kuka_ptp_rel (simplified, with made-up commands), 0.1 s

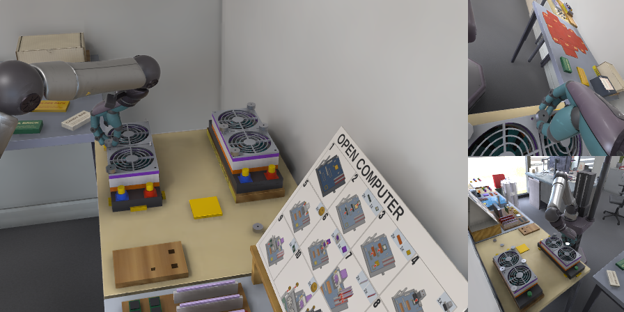R joints 3 37 34 74 16 84 -106, 473 241 99, 0 -1 -100, -66 75 -1, 17, tips 14 30 124, 23 62 125, 6 61 125, -10 40 60, -21 39 54. Torso joints 501. Base. Camera 246 -1001 848, 36 76 -54, 91 -41 2

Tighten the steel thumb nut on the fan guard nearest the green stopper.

PTP_REL {A1 0.66, A2 -3.53, A3 -1.17, A4 4.81, A5 3.24, A6 -7.45, A7 6.48}
GRIP(2.1)
SET_little({little_x -0.4, little_y 1.1, little_z -0.4})
